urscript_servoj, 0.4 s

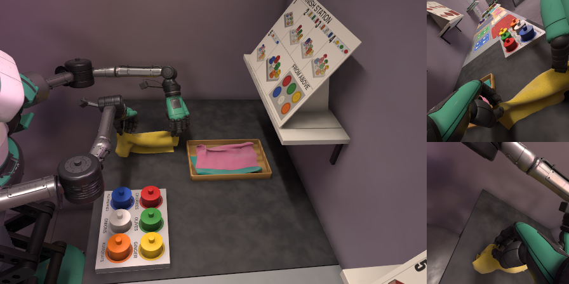R joints 106 -12 -92 78 -98 53 -163, 396 303 873, 0 0 -100, 23 97 0, 0, tips 17 43 123, 22 58 126, 4 57 125, -13 52 122, -28 53 109. L joints 84 60 -63 73 112 -79 -65, 586 321 859, 2 -1 -100, -27 96 -1, 0, tips 16 -42 122, 22 -57 126, 5 -57 124, -13 -51 122, -28 -53 109. Torso joints 158. Base. Camera 545 -733 1694, 14 76 -64, 99 -11 10
servoj([1.8469, -0.2125, -1.5980, 1.3573, -1.7018, 0.9168, -2.8446]) # right
rq_move(255) # right
set_thumb([0.017, 0.043, 0.123]) # right
set_index([0.022, 0.058, 0.126]) # right
set_middle([0.004, 0.057, 0.125]) # right
set_ring([-0.013, 0.052, 0.122]) # right
set_little([-0.028, 0.053, 0.109]) # right
servoj([1.4732, 1.0423, -1.1053, 1.2818, 1.9473, -1.3803, -1.1415]) # left
rq_move(255) # left
set_thumb([0.016, -0.042, 0.122]) # left
set_index([0.022, -0.057, 0.126]) # left
set_middle([0.005, -0.057, 0.124]) # left
set_ring([-0.013, -0.051, 0.122]) # left
set_little([-0.028, -0.053, 0.109]) # left
set_torso([0.158])
set_base([0.000, 0.000, 0.0000])

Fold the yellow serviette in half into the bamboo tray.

servoj([1.8196, -0.2383, -1.6254, 1.3247, -1.7226, 0.8880, -2.8456]) # right
rq_move(254) # right
set_thumb([0.018, 0.058, 0.116]) # right
set_index([0.020, 0.045, 0.121]) # right
set_middle([0.005, 0.051, 0.123]) # right
set_ring([-0.012, 0.051, 0.122]) # right
servoj([1.4487, 1.0356, -1.1092, 1.3010, 1.9384, -1.3464, -1.1335]) # left
set_thumb([0.017, -0.056, 0.116]) # left
set_index([0.020, -0.044, 0.121]) # left
set_middle([0.005, -0.053, 0.122]) # left
